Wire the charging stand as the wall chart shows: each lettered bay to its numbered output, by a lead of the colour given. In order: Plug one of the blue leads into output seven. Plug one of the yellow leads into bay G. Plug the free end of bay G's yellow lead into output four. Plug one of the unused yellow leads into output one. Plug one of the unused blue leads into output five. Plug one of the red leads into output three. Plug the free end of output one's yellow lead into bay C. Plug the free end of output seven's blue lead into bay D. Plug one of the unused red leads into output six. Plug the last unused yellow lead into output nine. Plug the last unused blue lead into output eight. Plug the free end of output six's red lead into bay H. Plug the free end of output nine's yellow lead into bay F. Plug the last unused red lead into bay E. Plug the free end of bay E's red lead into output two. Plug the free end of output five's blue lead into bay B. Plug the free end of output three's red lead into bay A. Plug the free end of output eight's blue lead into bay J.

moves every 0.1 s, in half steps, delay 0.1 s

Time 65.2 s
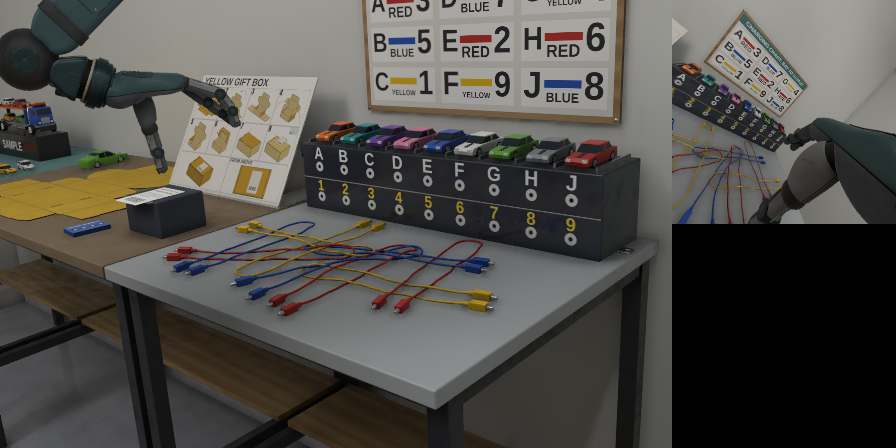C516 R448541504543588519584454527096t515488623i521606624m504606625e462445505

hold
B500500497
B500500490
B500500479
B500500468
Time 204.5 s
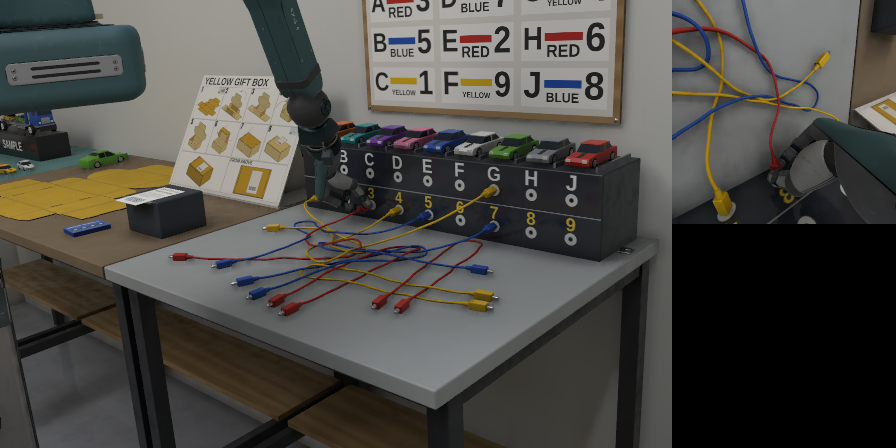C516 R506592598577562518438564546000t517537624i519558627m506545563e462465539

Rt501526489i497473487
Rt503525489i501473487
R504500505502504501500t505529486i505469484
R504498508509514504500t505532483i506467482
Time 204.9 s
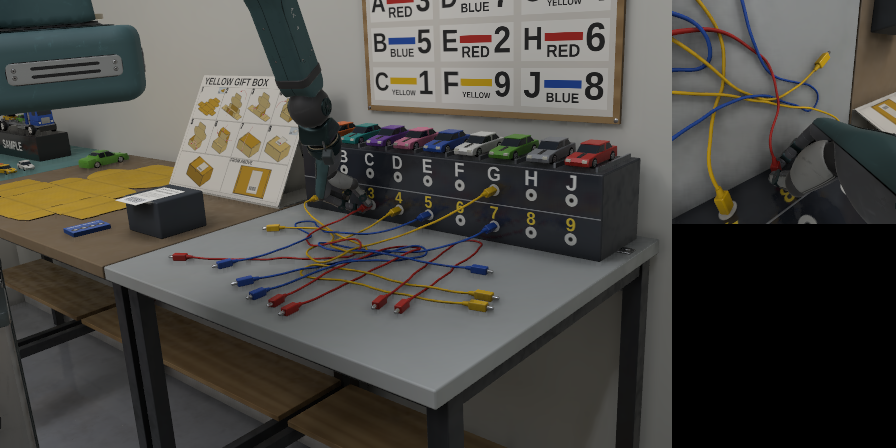C516 R506593598577562517438564545000t516537624i516557626m506545563e462465539

R504496512515522506500t505533483i507466481
R507496515
R511496512502504501500i507465481
R515496513
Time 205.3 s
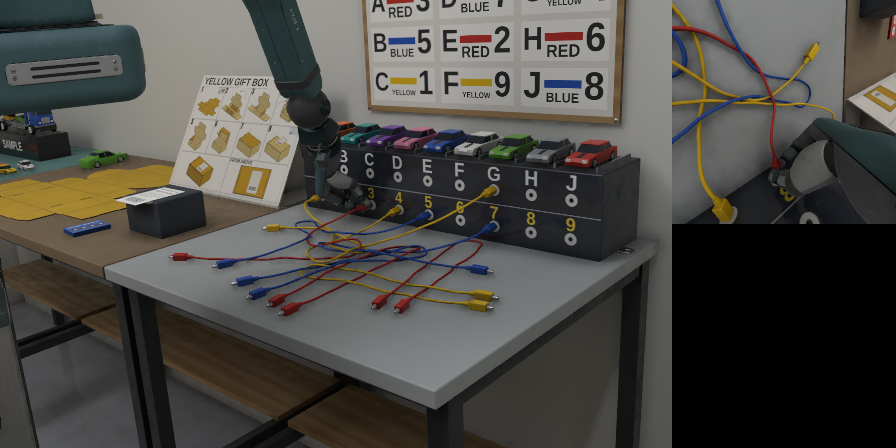C516 R506592599576563513441559556000t517538624i516558626m506545563e462465539

R517496514498498499500
R515496513t501531484
R515496513
hold
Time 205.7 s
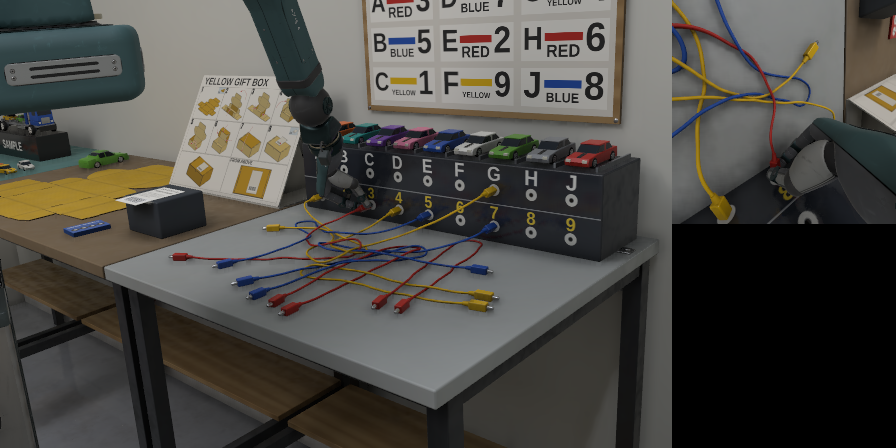C516 R507592599576564513440560553000t521539623i516558626m506545563e462466539

hold
R515496510
hold
hold
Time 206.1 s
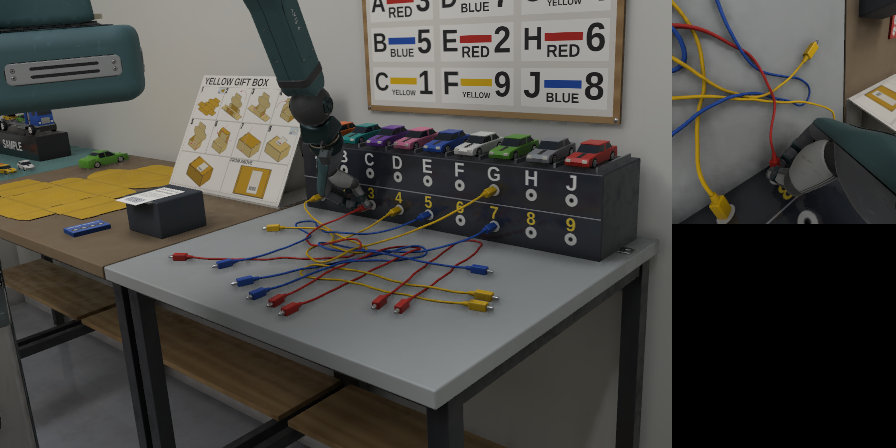C516 R507592599576564513440560553000t521539623i516558626m506545563e462466539

R515496510497494498500i507464480
R515496510493486495500
R516496509491484496500
R516496509489482495500
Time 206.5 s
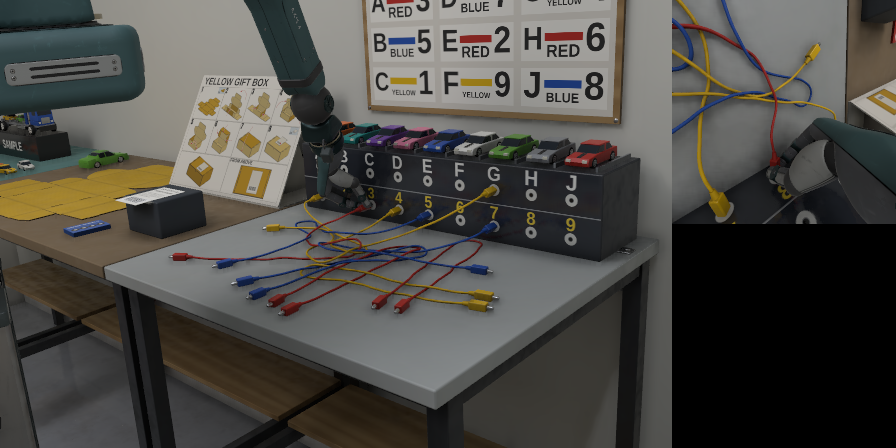C516 R507592600576564514438562548000t522539623i516558626m506545563e462466539

R516496509489480495500
R516496509489480495500
R517496507492488497500
R516496509
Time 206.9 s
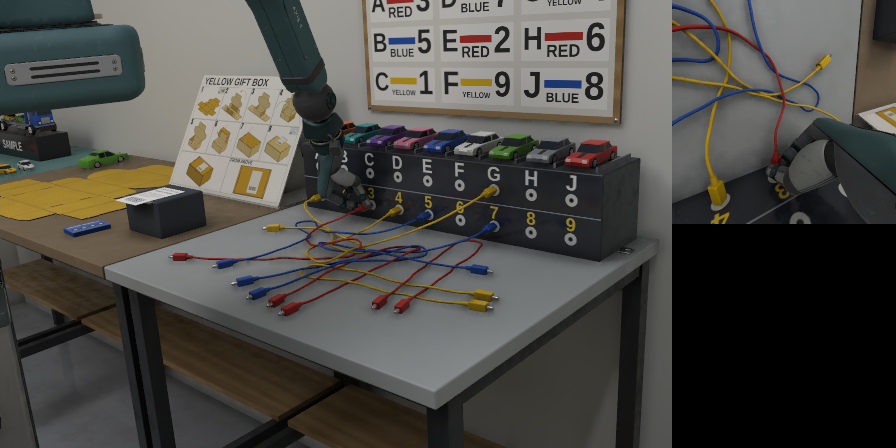C516 R507592600575564518434567534000t524541622i516559626m506545563e462466539

Rt496527487
hold
R514498508t497520491i506471487
R507500505501500498500t498507498i502489497
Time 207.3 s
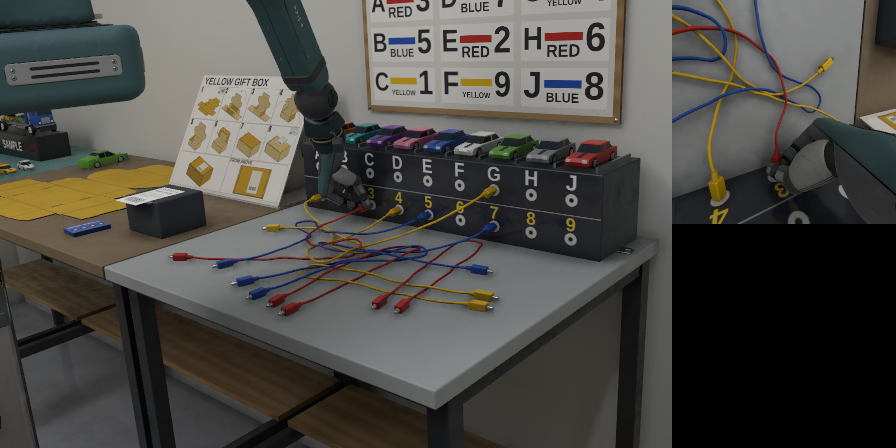C516 R507592600574564519434568531000t525542622i516559626m506545563e462467539

R500502500500500500500t499499500i500501500
R500502500t499497500i500503500
R500502500t499495499i499505499
R500502497503510502500t494492501i499505499m500499505
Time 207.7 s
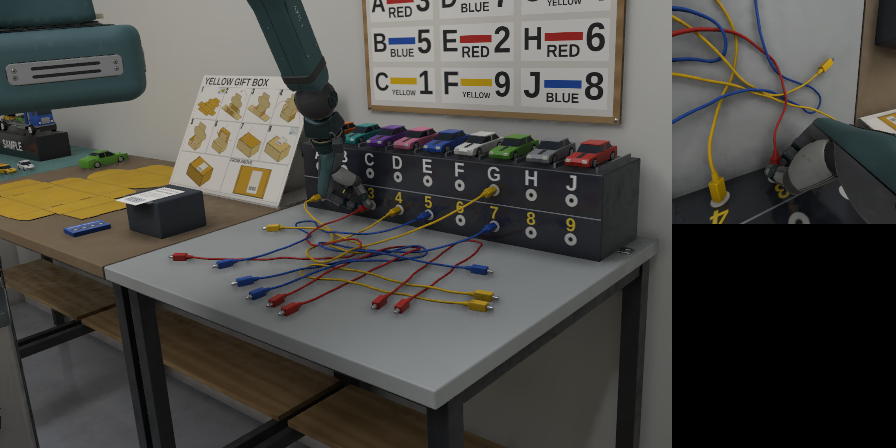C516 R507592600574564519433568531000t525539623i515561627m506545563e462466539

R498502496508520506500t491490501i500503499m500499504
R496502495510526507500t492494502i500500499m500499508
R495502497511528508500i500498500
R496504495510528510500t498500501
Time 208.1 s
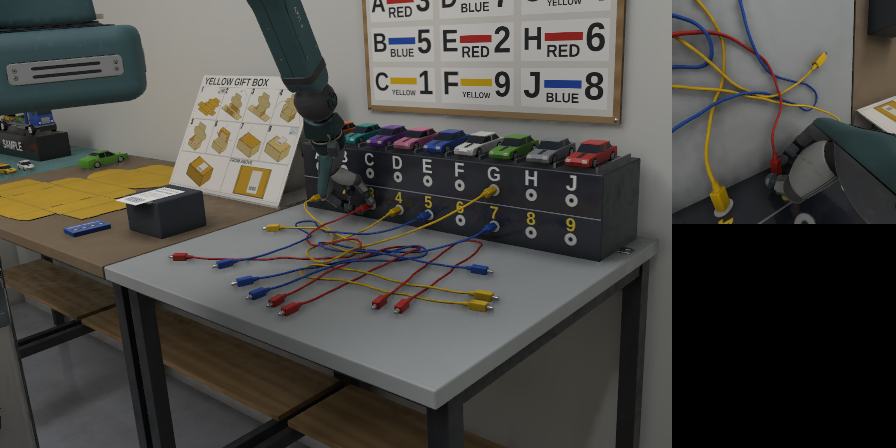C516 R507593599574566513436564541009t517530624i515565625m506543567e462466539

R497504493509524509500m500500502
R499502494507516505500m500500502
Rm500500502
Rm500500502
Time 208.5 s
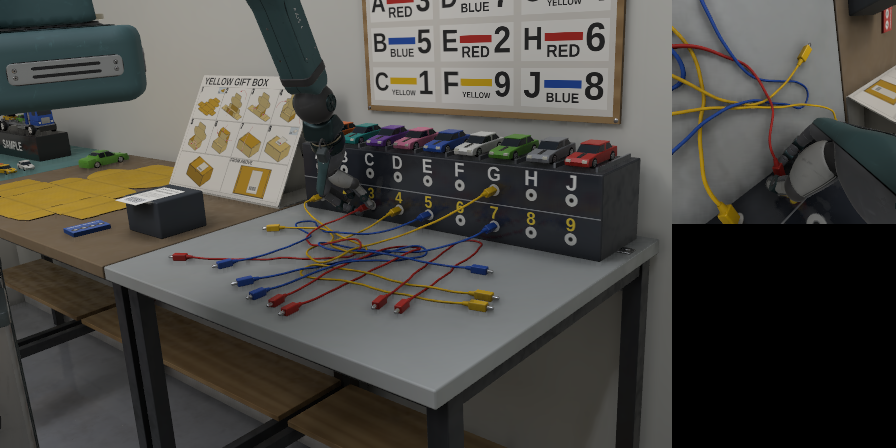C516 R506593598572569505441558556009t515530625i515564626m506543572e462466539

hold
Rt500506500i501494500
hold
Rt500506500i501493500
Rt500506500i501495500
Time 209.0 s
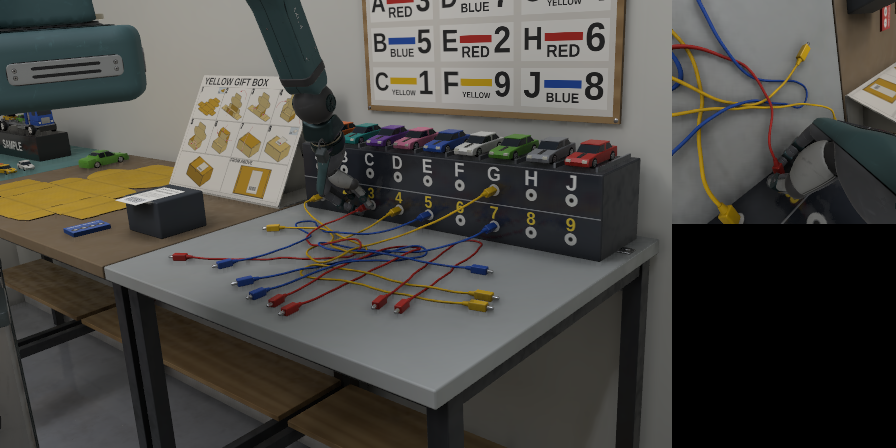C516 R506593598572569505441558556005t515532625i516561626m507543574e462466539

Rt500508497i501491497
Rt502520492i504479491m500500498
Rt503531484i506469483m500500497
Rt504534483i505468482m500500497
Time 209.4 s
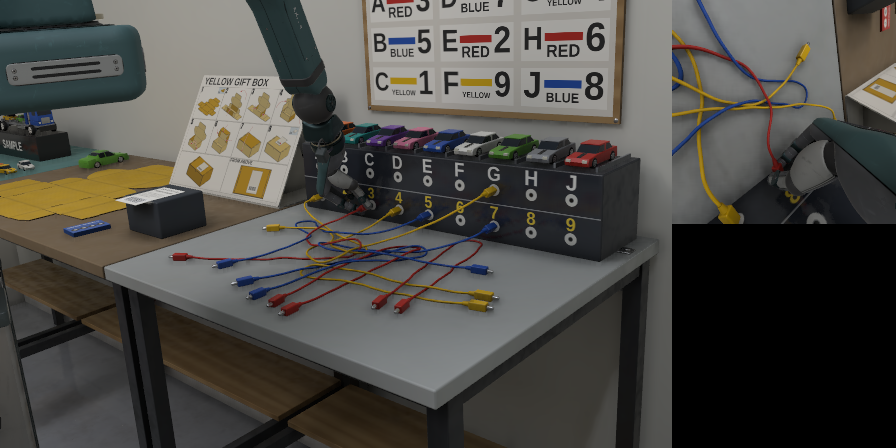C516 R506593598572569505441558556000t516535625i518557626m507543573e462466539

Rt504535483i502468482m500500497
Rt505534483m500500497
Rt506534483m500500497
Rm500500497
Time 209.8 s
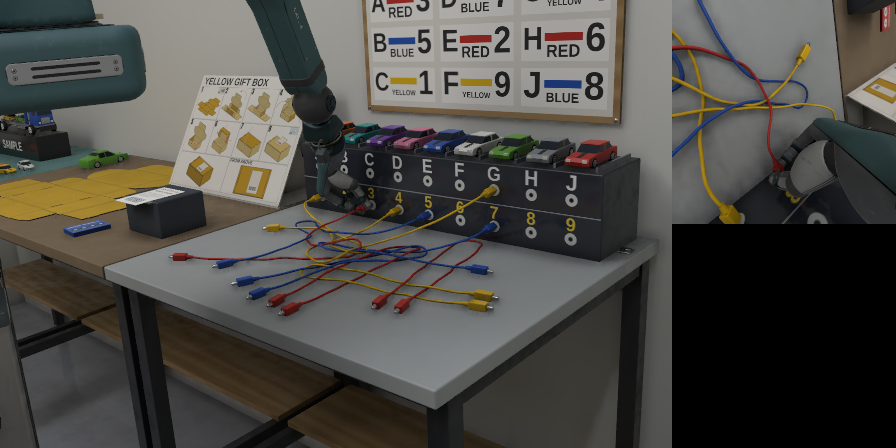C516 R506593597572569505441558556000t514536624i516556625m507543569e462466539

hold
Rm500500497
hold
hold
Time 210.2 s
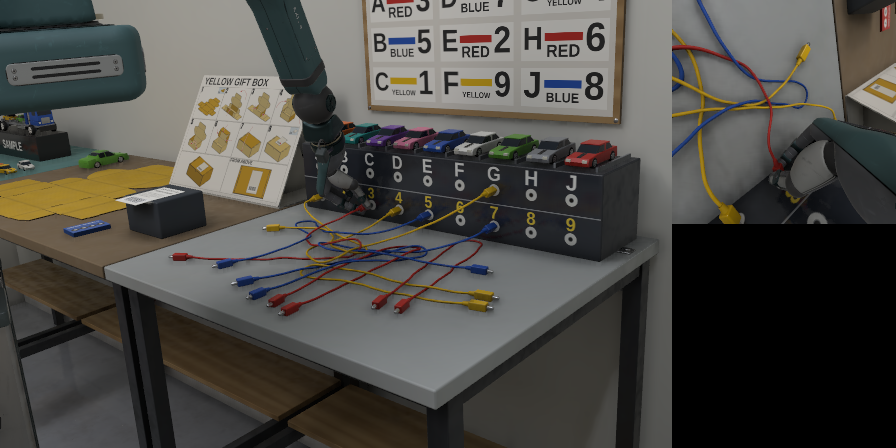C516 R506593597572569505441558556000t515536624i516556625m507543566e462466539

R502498501497494498500m500501498
R506498502494490498500
R509498504494492498500
R511498508496494499500
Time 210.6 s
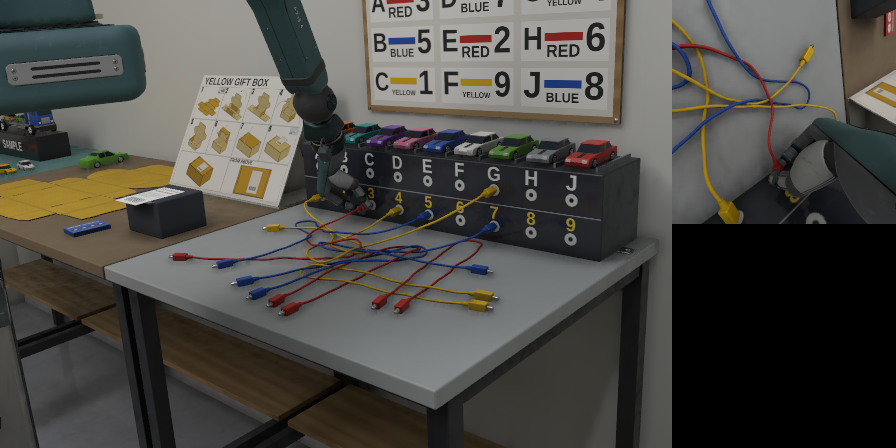C516 R506593597572569506439560552000t515536624i516556626m507544564e462466539

R512496511
R512496514498498499500
R512496514498498499500
R514494512
